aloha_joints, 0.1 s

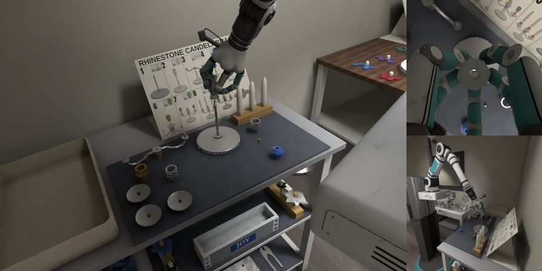R joints 18 34 111 64 23 43, 644 -100 1065, 46 22 -86, -38 -83 -41, 29, tips 0 -23 147, 22 -7 147, 13 17 146, -13 18 146, -21 -6 147. Torso joints 859. Base. Camera 85 414 1437, 63 -50 -59, -68 -73 -10
[0.320, 0.602, 1.945, 1.118, 0.403, 0.747, 0.18, 0.000, -0.023, 0.147, 0.022, -0.007, 0.147, 0.013, 0.017, 0.146, -0.013, 0.018, 0.146, -0.021, -0.006, 0.147, 0.859, 0.000, 0.000, 0.000]

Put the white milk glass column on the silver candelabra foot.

[0.321, 0.623, 1.940, 1.153, 0.397, 0.710, 0.09, 0.000, -0.011, 0.141, 0.006, -0.003, 0.139, 0.003, 0.005, 0.139, -0.004, 0.005, 0.138, -0.005, -0.004, 0.139, 0.859, 0.000, 0.000, 0.000]
